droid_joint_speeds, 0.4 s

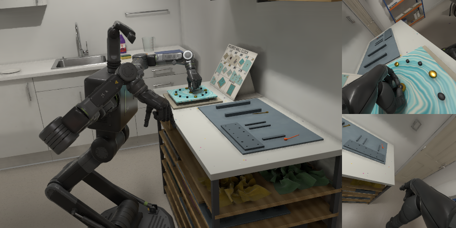R joints 130 91 -82 135 93 -92 44, 338 -338 186, 0 1 -100, 100 0 0, 65, tips 15 -9 124, 15 99 126, 7 44 74, -10 40 66, -21 39 60. L joints 90 104 -81 97 127 -80 -65, 312 501 46, -8 -5 -100, -55 83 1, 2, tips 17 -34 106, 18 -57 109, 7 -45 63, -10 -43 56, -22 -42 51. Torso joints 206. Base. Camera 648 -1403 645, -23 91 -36, 97 22 -7

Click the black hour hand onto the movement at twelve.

[0.00, 0.00, 0.00, 0.00, 0.00, 0.00, 0.00, 0.33, 0.000, 0.000, 0.000, 0.000, 0.000, 0.000, 0.000, 0.000, 0.000, 0.000, 0.000, 0.000, 0.000, 0.000, 0.000, 0.00, 0.00, 0.01, 0.01, 0.00, 0.00, 0.01, 0.95, -0.002, 0.018, 0.007, -0.002, -0.021, 0.009, 0.000, 0.000, 0.000, 0.000, 0.000, 0.000, 0.000, 0.000, 0.000, 0.000, 0.000, 0.000, 0.000]
